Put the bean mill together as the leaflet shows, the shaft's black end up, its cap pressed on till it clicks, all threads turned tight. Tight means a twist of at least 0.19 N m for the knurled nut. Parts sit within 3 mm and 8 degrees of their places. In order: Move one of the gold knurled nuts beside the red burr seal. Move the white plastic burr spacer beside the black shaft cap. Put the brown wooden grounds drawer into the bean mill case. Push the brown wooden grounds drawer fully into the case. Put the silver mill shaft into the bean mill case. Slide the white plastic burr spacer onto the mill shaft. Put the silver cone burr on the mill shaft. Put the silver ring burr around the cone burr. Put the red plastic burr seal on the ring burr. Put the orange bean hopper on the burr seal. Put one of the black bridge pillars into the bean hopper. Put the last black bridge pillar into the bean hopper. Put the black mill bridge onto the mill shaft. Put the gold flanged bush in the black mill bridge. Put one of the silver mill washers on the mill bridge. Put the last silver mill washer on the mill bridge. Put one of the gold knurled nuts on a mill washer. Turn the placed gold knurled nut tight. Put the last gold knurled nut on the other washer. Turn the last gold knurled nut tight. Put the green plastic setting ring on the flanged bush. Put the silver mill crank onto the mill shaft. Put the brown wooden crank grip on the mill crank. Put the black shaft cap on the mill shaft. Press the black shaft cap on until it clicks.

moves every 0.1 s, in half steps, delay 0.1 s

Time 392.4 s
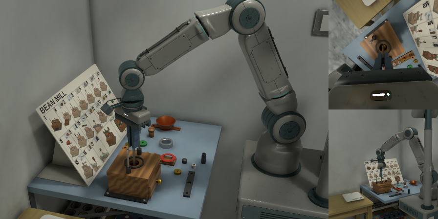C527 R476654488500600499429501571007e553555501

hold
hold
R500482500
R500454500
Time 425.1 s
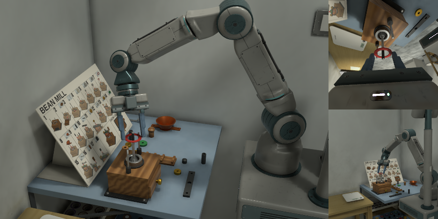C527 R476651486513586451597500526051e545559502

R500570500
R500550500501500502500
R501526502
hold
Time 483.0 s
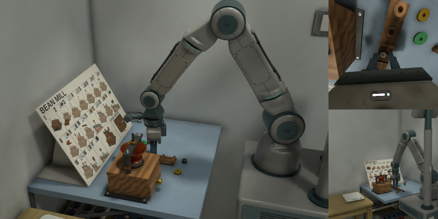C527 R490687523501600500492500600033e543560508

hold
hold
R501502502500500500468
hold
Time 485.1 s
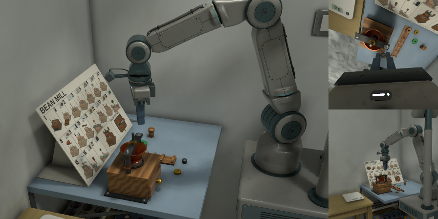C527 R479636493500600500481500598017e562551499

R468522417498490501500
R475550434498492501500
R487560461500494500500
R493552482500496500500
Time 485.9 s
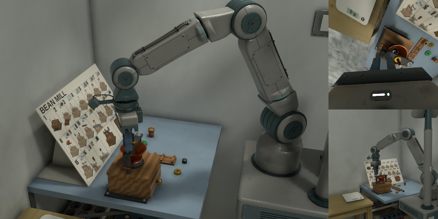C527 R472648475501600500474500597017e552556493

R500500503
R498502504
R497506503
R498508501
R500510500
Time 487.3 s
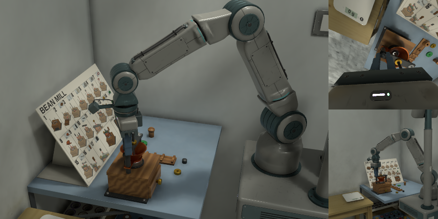C527 R472651476501600500474500597019e550557493

R501500502500500500509
hold
hold
R501480502500496500500
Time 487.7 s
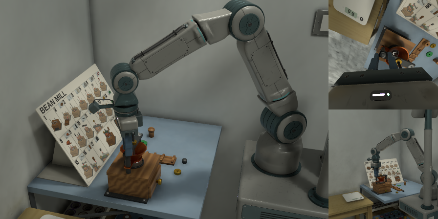C527 R472651476501600500474500597026e550557493

R503448503500492500500
R515428511500488500500
R531426524500484500500
R547452536500480500500
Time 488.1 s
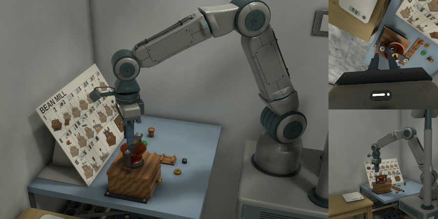C527 R475638478500600500466500594026e557553496

R562492547499478498500
R567528550499478498505
R566552549500480500500
R562566544500482500509
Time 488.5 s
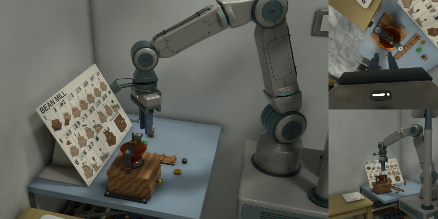C527 R489642488501600499451501587031e569549501

R558572543500484500500
R554576541500486500503
R550580536500486500500
R546584535502486499500
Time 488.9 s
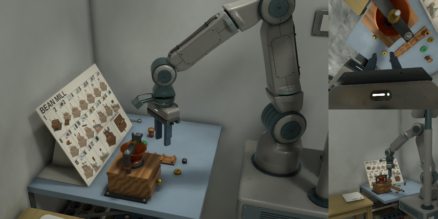C527 R501659497500600499442501581038e572548503

R542586533502486499500
R536586530500486500500
R531586524500484500500
R523576517501486502500
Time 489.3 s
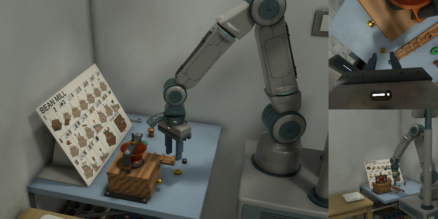C527 R510680503501600500432501573038e564550504

R513560509501488502500e458516494
R507536505500492500500
R503516500
hold
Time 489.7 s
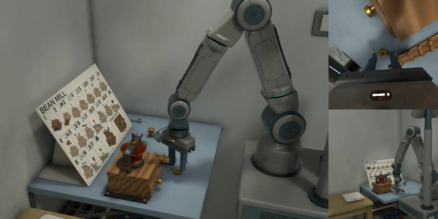C527 R511686504501600500428501570038e558553503

hold
hold
R499510498
R497520497
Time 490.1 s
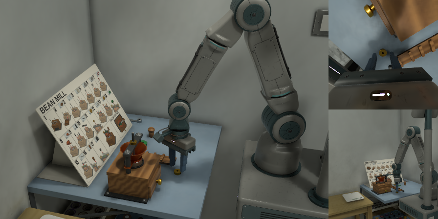C527 R511688504501600500429501570038e557553503

R497522497
R502516499
R503508500
R500502500
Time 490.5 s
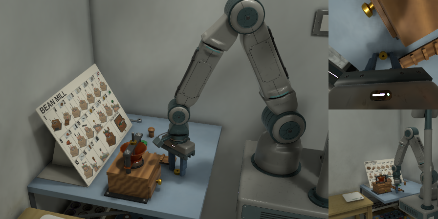C527 R511691504501600500429501570038e553555503

hold
hold
R500500500500502500462
hold
hold
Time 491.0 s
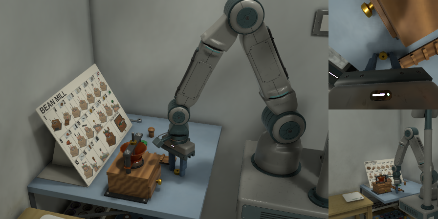C527 R511691504501600500429501571024e553555503

hold
R500494500500496500500
R494468500500484500500
R489436499500472500500
R477414498500462500500
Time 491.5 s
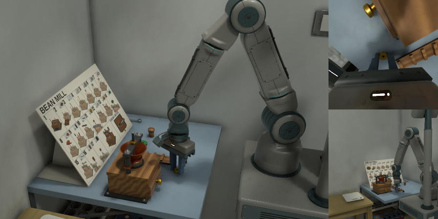C527 R510686503501600500424501565024e559552504

R468406496500458500500
R456404495500458500500
R451404495500458500500
R448408495500458500500
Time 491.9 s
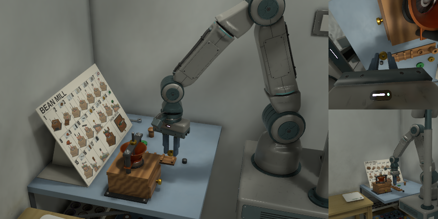C527 R503666503500600500408500539024e569549505

R445416495500458500500
R442426494500458500500
R444436496500458500500
R448450495500458500500
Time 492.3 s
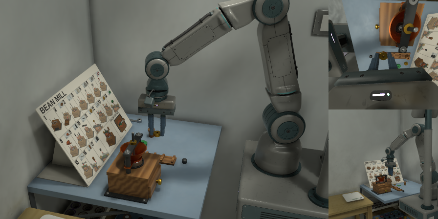C527 R491648502501600500400501508024e568549505

R452464494500460500500
R459484496498462501500
R469502498498464501500
R482520500500468500500
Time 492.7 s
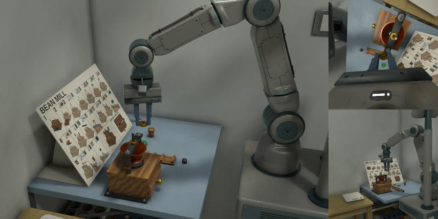C527 R480642501501600499403500475024e562551506

R489528499501472502500
R496522498501484502500
R500508500500494500500
R500500500
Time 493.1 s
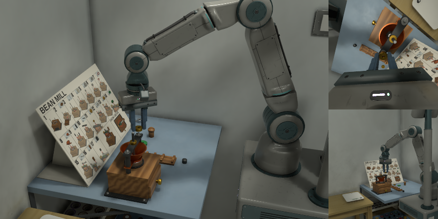C527 R479647501500600500407500462024e559552506

hold
hold
R502502499
R500506500
R500508500
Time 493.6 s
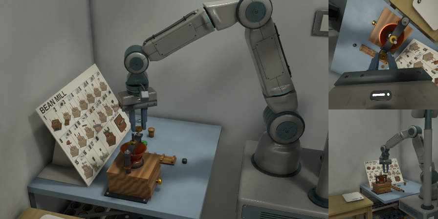C527 R479647500500600500407500462024e559552506

R500510500
R500508500
R500508500
hold
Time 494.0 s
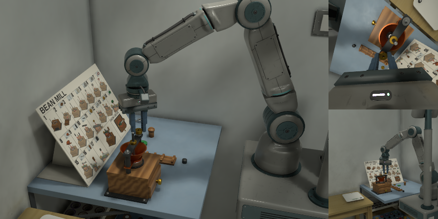C527 R479649500500600500407500462024e558553506

hold
R500500500
hold
R500500500500508500500
R500500500498550501500
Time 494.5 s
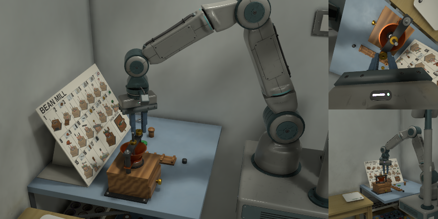C527 R479649500501600500407500463024e558553506

R500502500498594501500
R500502500500616500500
R500502500499620498500
R500502500499620498500
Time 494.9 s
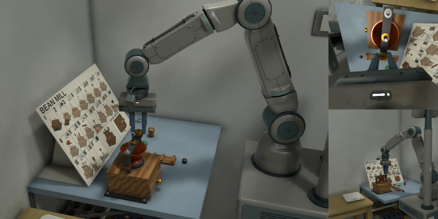C527 R479649500500600499408500540024e558552504

R500502500500620500500e500502479
R500502500500620500500
R500502500499620498500
R500502500499620498500
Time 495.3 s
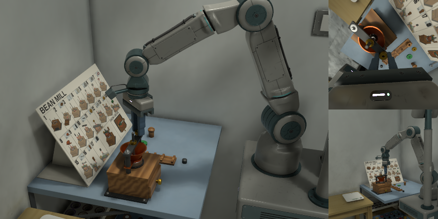C527 R479649500500600499473500596024e558553500

R500502500499622498500
R500500500499622498500
R500500500499620498500
R502500499500620500500
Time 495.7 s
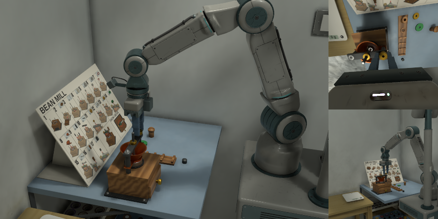C527 R479649501500600500550500587024e558553497

R502500499500620500500
R502500499498620501500
R500500500497620500500
R500500500499620498500e498504476
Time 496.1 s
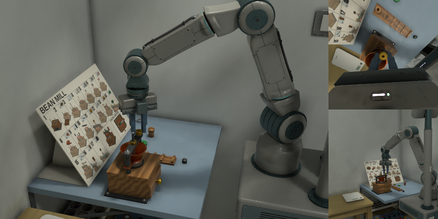C527 R479649501500600499600500505024e558553494

R500500500499620498500
R500500500500620500500
R500500500500620500500
R500500500500620500500
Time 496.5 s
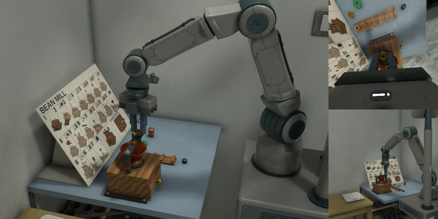C527 R479649501500600499567499425023e558554489

R499500498499612498510
R499500498499572498500
hold
hold
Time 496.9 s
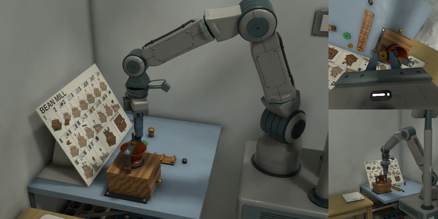C527 R479649500500600499518499402033e558555486

R501500502500492500500
R501500502501450502500
R500500500501406502500
R500500500500384500500
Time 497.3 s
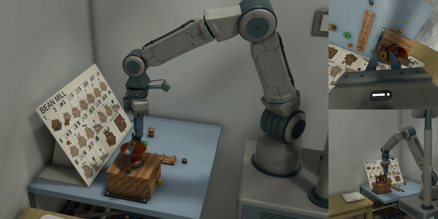C527 R479650500500600499542500409033e558554489

R500500500500380500500
R501500502500380500500
R501500502500380500500
R500500500500380500500
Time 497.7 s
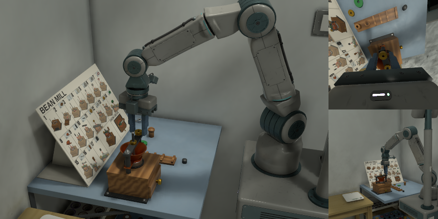C527 R479650500500600499599499486033e558553493

R500500500501380502500
R500500500501380502500
R500500500500380500500
R500500500500380500500
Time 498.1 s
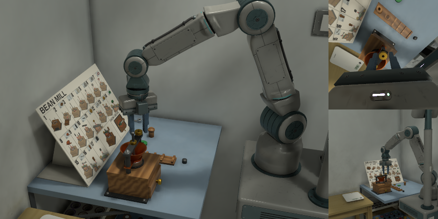C527 R479650500500600500573500569033e558553497

R500500500500380500500
R500500500500380500500
R498500501500380500500
R500500500500380500500e499500508
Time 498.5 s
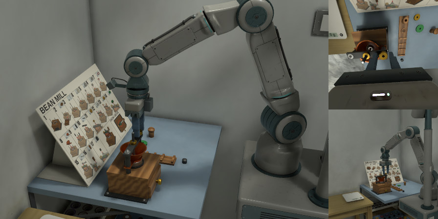C527 R479650500500600499503501600033e558553501

R500500500500380500500
R500500500500380500500
R501500502500380500500
R500500500498380501500
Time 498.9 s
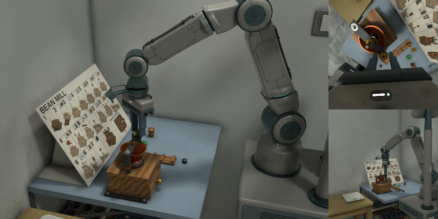C527 R479650500501600499417501556033e558553503

R500500500500380503500
R500500500501380502500
R500498500501380502500
R500500500500380500500
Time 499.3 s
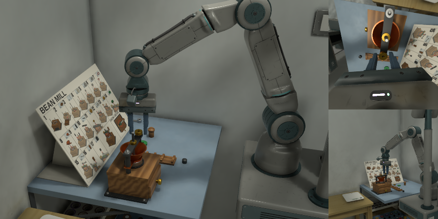C527 R479650500500600500402500482033e558553506

R501500502500380500500
R500500500500380500500
R500500500500388500500
R498500501500428500500
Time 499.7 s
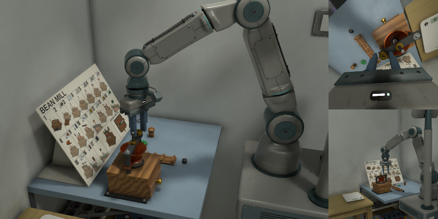C527 R479650500500600499452500412033e558553510

hold
R502500499500496500500
hold
R501500502500500500466
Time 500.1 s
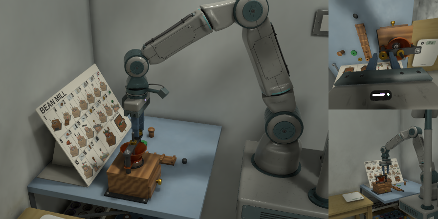C527 R479650500501600499472500404033e557553510

hold
hold
hold
R500500500498508501500
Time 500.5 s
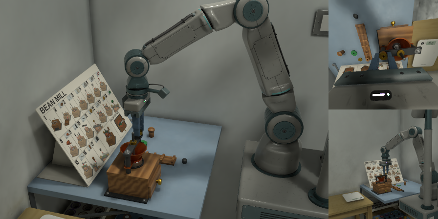C527 R479650500501600500472500404023e558553510

R500500500500550500500
R500500500500596500500e501498480
R500500500500616500500
R500500500500620500500
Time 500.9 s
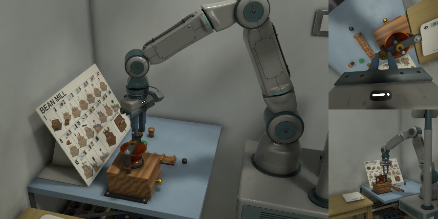C527 R479650500500600499424500435023e558553507

R500500500500620500500
R500500500500620500500
R500500500499620498500
R500500500499620498500
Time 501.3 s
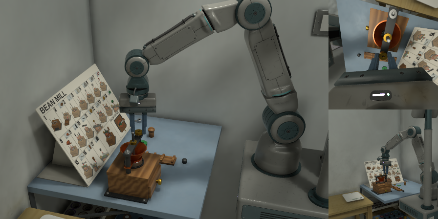C527 R479650500500600499404500530024e558553504

R500500500500620500500
R500500500499620498500
R500500500499620498500
R500500500499620498500
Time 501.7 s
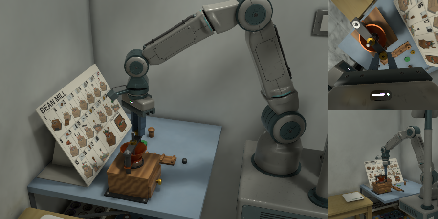C527 R479650500500600499453501588023e558553502

R500500500499620498500
R500500500499620498500
R500500500499622498500
R500500500500622500500e500502479
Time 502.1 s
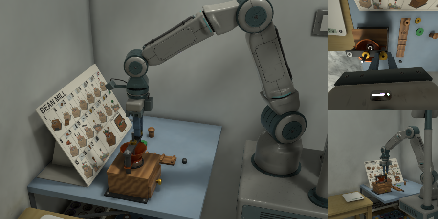C527 R479650500500600499550500587023e558553499

R500500500500620500500
R500500500500620500500
R500500500499620498500
R500500500499620498500
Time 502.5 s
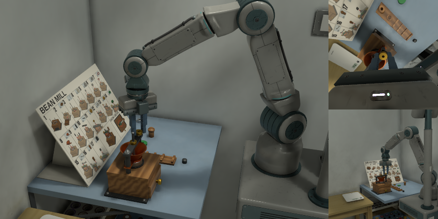C527 R479650501500600499596500527023e558553495

R500500500500620500500
R500500500500620500500
R500500500500620500500
R500500500499620498500
